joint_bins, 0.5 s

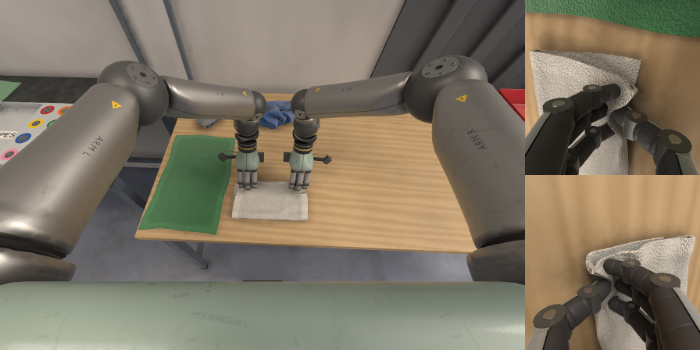R joints 91 12 -127 72 -63 29 -28, 508 -124 833, -34 2 -94, -94 4 34, 3, tips 0 -10 145, 23 0 145, 0 10 148, -23 1 146. L joints 89 -1 -129 62 -64 35 -29, 512 50 831, -35 1 -94, 94 -4 -35, 3, tips 0 9 144, 23 -2 145, 0 -11 147, -23 -1 146. Torso joints 785. Base. Head 0 57. Camera 126 0 1498, 54 0 -84, 0 -100 0

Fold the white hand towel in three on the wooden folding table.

134 135 132 142 131 113 135 87 128 103 131 128 152 130 128 151 130 128 154 130 135 138 136 148 132 109 137 88 128 154 132 128 105 130 128 107 130 128 101 130 128 128 128 128 128 128
